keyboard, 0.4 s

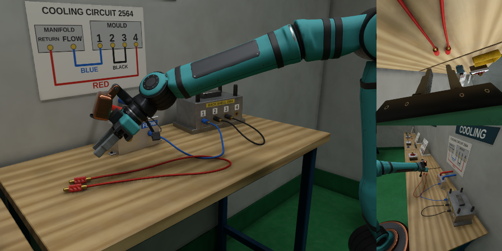R -244 290 758, -72 65 -25, 33 0 -94, 34. Camera 383, 0 29 96, 100 2 0

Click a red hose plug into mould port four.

> a11 f20 s2
